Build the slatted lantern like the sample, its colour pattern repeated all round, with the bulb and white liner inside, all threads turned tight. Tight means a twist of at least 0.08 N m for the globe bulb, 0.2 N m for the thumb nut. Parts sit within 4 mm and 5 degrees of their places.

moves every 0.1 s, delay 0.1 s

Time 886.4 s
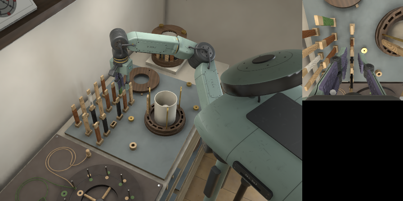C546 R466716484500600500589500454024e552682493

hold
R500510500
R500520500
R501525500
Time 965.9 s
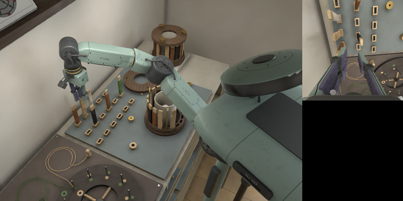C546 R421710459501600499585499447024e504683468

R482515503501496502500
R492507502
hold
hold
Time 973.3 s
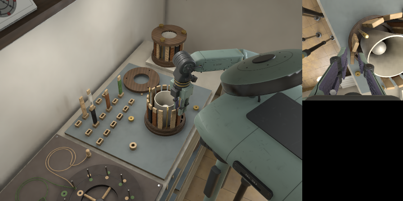C546 R528719453500600500433500574024e612682478

R484473501500499500500e477489508
R470483503500497500500e468483509
R455493504500495500500e456482513
R441498505500494500500e443483516
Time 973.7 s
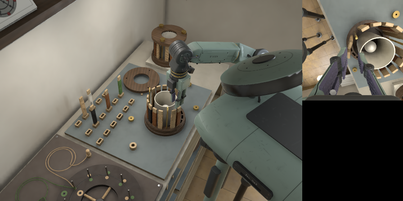C546 R522709453500600500432500573024e603677480

R435501506500493500500e437485513
R432501506500493500500e431496517
R430500505500493501500e428502515
R429501505500493501500e425512515
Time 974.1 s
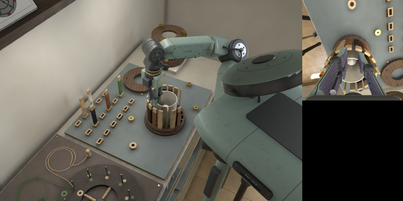C546 R497708455501600500425501566024e578671486

R431501506501493501500e429512507
R430501506501492501500e433508498
R431502506501493502500e439504489
R430502505501493502500e439505485
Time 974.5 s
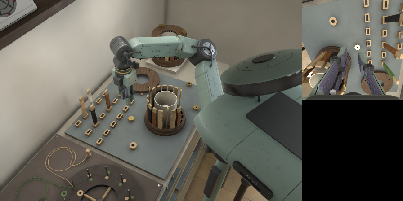C546 R469708457501600500419501558024e548675488

R433507505500493501500
R439514505500493501500
R450519505501494502500
R467519503501496502500
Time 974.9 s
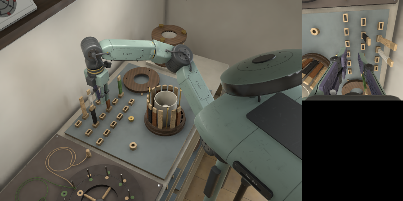C546 R442710459501600499413502550024e524678481

R483514502501498501500
R493507501
R498503500500499501500
hold
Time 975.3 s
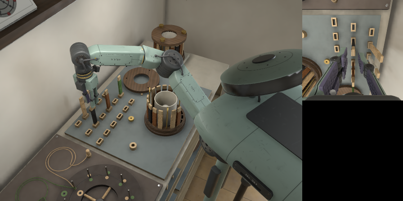C546 R433716460501600500412501547024e517681478

hold
hold
R499509500
R499519500
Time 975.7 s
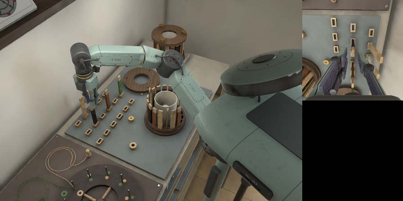C546 R432716460500600500411500546024e517681479

R499524501
R499521501
R500513500
hold
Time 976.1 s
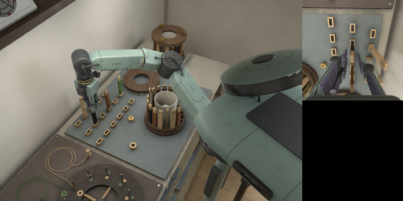C546 R432724460500600500411500546024e517685481

hold
hold
R500500500500500500476
hold
hold
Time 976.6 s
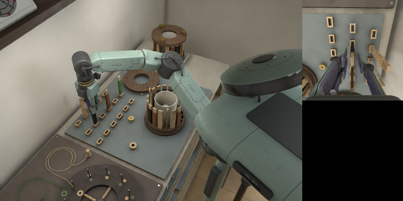C546 R432726460500600500411500546024e517685482

hold
hold
hold
hold
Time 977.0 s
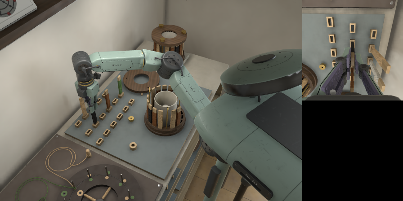C546 R432726460500600500411500546008e517685482

hold
hold
hold
R500494500
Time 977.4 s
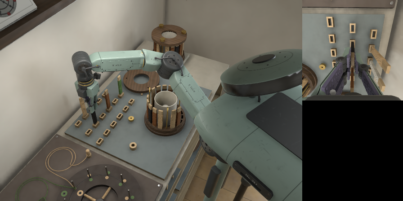C546 R432726460500600500411500546007e517685482

R500484500
R503474498
R509468497
R521469494
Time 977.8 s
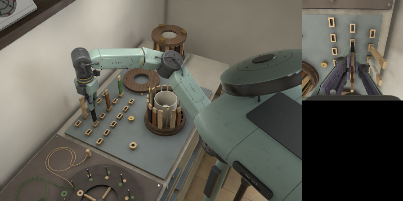C546 R432720459500600500411500546007e517683480

R537474490
R551482486e540489514
R559489484e546493517
R562495483e548495516
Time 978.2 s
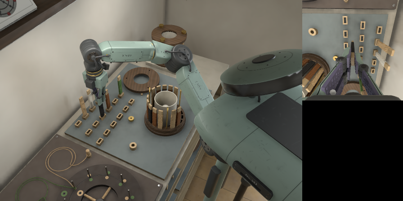C546 R446709456499600501411499546007e528676482

R564498482e550496513
R564500482e549499511
R565501482e548502509
R566500481e547504508
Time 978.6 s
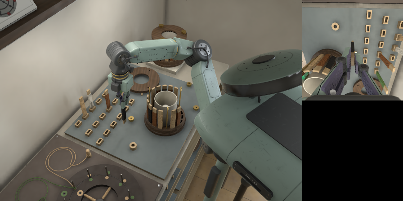C546 R472708449499600501411498546007e549675488

R565500481e546506506
R564500483e545508504
R565501485
R566501491e560506493
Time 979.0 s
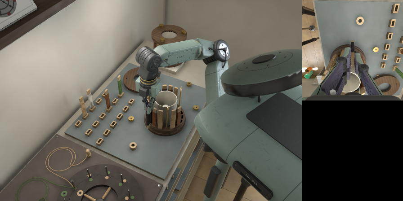C546 R498708442499600501411498546007e568677491

R566500500e574505483
R563500512e580509475
R557500524e579514468
R547500529e567515468
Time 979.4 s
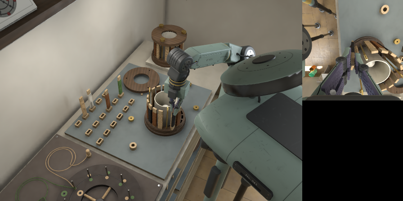C546 R525708442499600501411499546007e597680486

R535500529e549513472
R515500525e522508487
R496501522e501502500
R485504518e489498508
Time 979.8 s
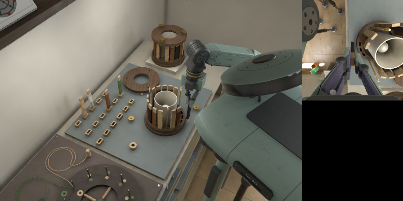C546 R539708453500600500411500546007e617686476

R482509513e488498508
R487514508e494502506
R493518503e499507505
R498516501
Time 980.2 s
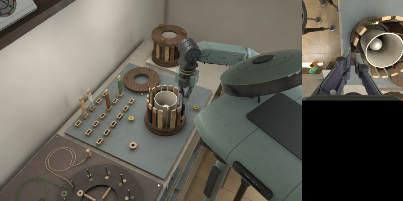C546 R533712459501600500411501546007e613686479

R500509500
hold
hold
R500501500
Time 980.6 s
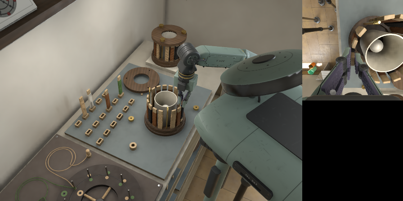C546 R532716459500600500411500546007e614688480

R501502500
R501505500
R500508500
R500512500
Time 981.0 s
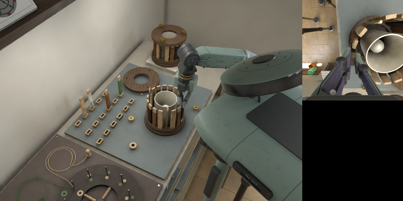C546 R533717459500600500411500546007e614688480

R500514500
R500510500
hold
hold
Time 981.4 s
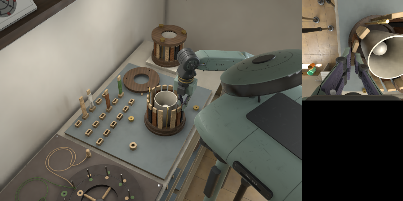C546 R532722459500600500411500546007e615690480

hold
R500500500500500500517
hold
hold
hold
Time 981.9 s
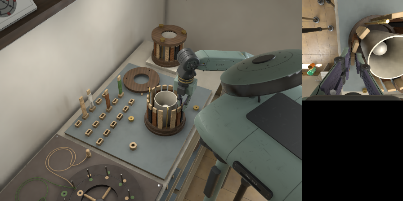C546 R532722459500600500411500546016e615690480

hold
hold
R500494500
R500484500
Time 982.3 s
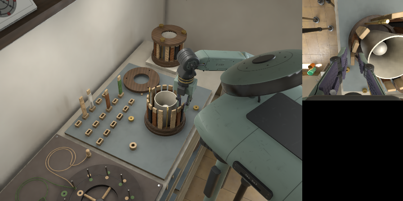C546 R532722459500600500411500546024e615690480

R498475500
R496470501e490485499
R487473504e483483503
R475483508e476482507
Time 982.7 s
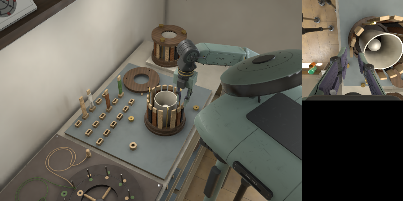C546 R531711459500600500411500546024e613686479

R459493512e465479510
R448499516e457479512
R441500518e450481513
R437500519e440494521
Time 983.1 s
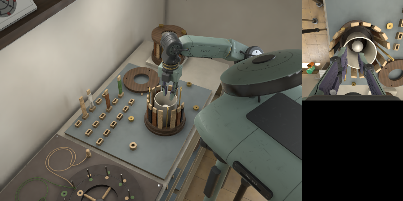C546 R514708464501600499411501546024e600678483

R437501519e438501520
R436501520e439501515
R435500520e437507513
R436500519e437509509
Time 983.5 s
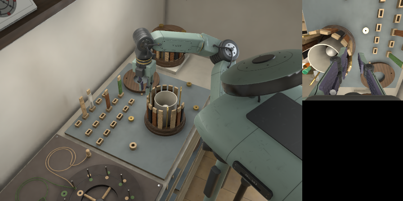C546 R488708472501600499411501546024e575675489

R436502519e439507502
R435503520e441503495
R440507518e447505493
R446514517e452509493
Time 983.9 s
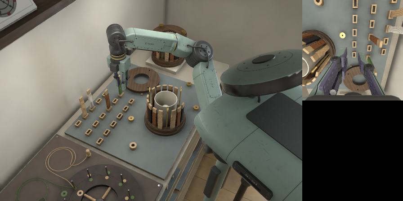C546 R462708479501600499411501546024e549678490

R456519514
R470520510
R483514505
R493507502
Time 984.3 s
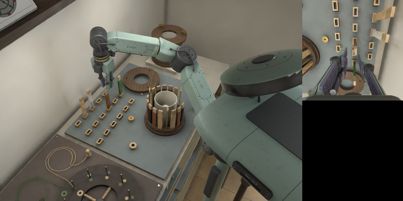C546 R446715484501600499411501546024e532682487

R499502501
hold
hold
hold
